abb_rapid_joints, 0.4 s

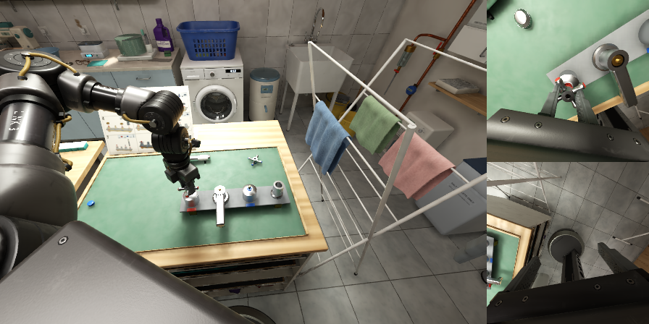R joints 159 38 -144 143 -50 29 -155, 340 -300 326, 0 0 -100, -42 -91 0, 110. L joints 106 57 -119 130 -73 -3 -35, 390 363 130, 0 1 -100, -26 -97 -1, 31. Torso joints 812. Base. Camera 123 34 649, 63 29 -72, 42 -91 0
T_ROB_R: MoveAbsJ [158.9,37.7,-144.4,142.9,-50.0,28.7,-155.0], vmax, fine, tool0;
T_ROB_R: g_MoveTo 110.0;
T_ROB_L: MoveAbsJ [105.9,57.1,-118.8,130.0,-73.0,-3.3,-34.5], vmax, fine, tool0;
T_ROB_L: g_MoveTo 30.8;
Set_torso [812.4];
Set_base [0.0,0.0,0.0];

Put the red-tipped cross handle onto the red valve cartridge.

T_ROB_R: MoveAbsJ [159.0,37.8,-144.4,143.0,-50.0,28.7,-155.0], vmax, fine, tool0;
T_ROB_L: MoveAbsJ [104.3,57.0,-119.0,129.6,-72.1,-4.8,-35.0], vmax, fine, tool0;
T_ROB_L: g_MoveTo 0.0;
